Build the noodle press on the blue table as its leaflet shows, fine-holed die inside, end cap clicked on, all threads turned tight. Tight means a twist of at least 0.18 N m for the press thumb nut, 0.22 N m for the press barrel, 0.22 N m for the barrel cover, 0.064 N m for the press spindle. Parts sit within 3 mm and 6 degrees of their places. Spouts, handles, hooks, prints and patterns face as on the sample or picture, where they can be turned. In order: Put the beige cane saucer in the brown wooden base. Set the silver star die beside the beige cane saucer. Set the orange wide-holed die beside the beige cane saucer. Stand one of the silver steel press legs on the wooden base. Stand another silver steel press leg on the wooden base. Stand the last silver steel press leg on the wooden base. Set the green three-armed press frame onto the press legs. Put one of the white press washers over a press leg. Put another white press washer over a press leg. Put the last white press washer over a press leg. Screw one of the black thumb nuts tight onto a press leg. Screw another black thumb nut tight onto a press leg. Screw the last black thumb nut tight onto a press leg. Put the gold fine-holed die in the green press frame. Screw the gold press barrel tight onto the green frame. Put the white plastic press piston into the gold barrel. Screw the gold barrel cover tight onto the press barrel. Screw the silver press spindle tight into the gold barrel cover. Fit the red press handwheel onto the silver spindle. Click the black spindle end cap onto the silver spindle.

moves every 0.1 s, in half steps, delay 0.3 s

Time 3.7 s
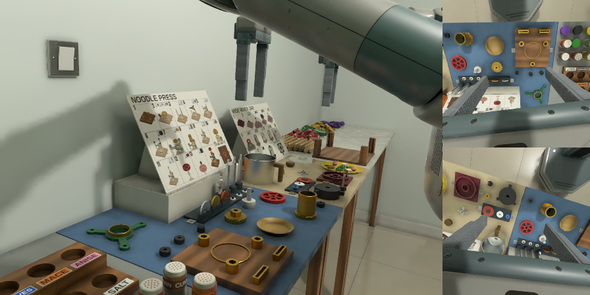C513 R592531556500600500462500407128e677463552 L518522466500600500462500407128e500469385

R502440497e496442502 L502440497e501444503
R502440497e496442502 L502440497e501444503
R501440496e496442502 L502440497e499444504
R501444496e495444504 L502444497e498446503
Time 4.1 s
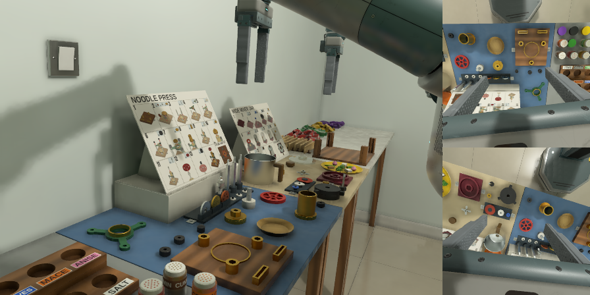C513 R592521556500600500462500407128e677454552 L518512466500600500462500407128e500460385

R501452496e495448507 L502454497e498450503
R501466498e497462505 L501468496e498464503
Re497480505 L499482497
hold
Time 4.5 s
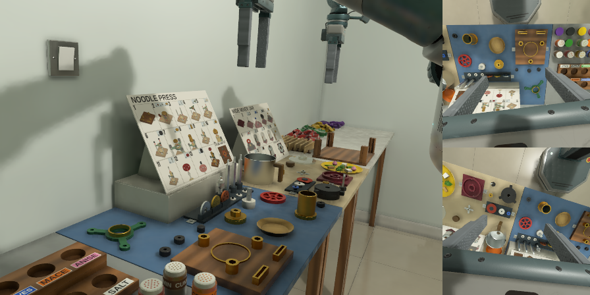C513 R592512556500600500462500407128e677445552 L518503466500600500462500407128e500451385

hold
hold
hold
B501500499
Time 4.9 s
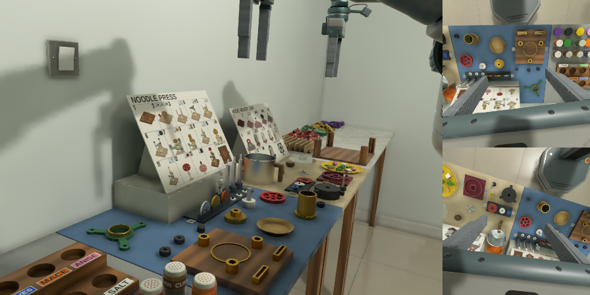C513 R592509556500600500462500407128e677440552 L518499466500600499462500407128e500446385

B506497491
B516492476
R500500500 B524487464
B524487465
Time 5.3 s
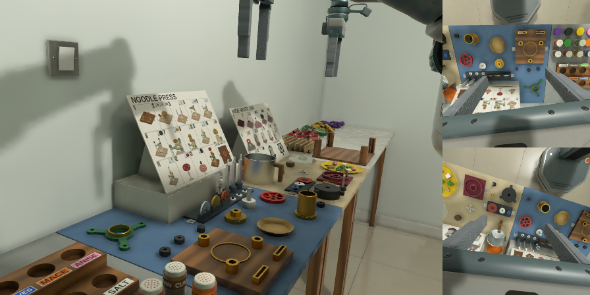C513 R592508556500600500462500408128e677440552 L518499467500600500462500407128e500446385

B515492479
hold
hold
L508488474
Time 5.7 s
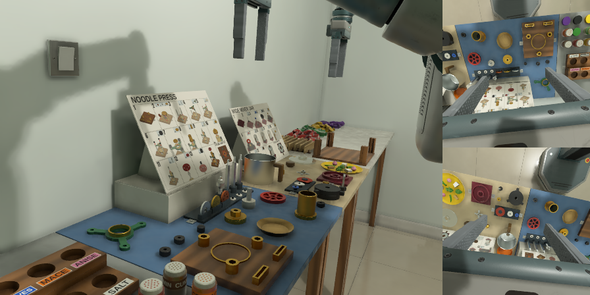C513 R599509568500600499454500411128e683440555 L517500486501600499454499411128e493446403

hold
hold
hold
hold
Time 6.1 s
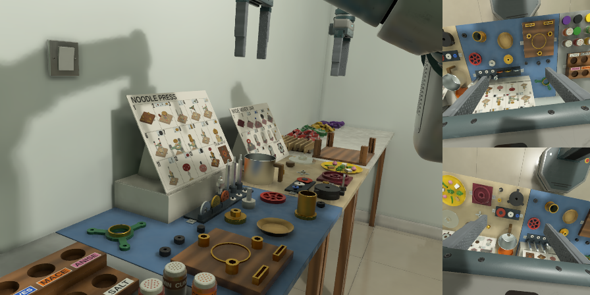C513 R601507565500600500454500411128e685440555 L519498483500600500454500411128e492446404

hold
hold
hold
hold
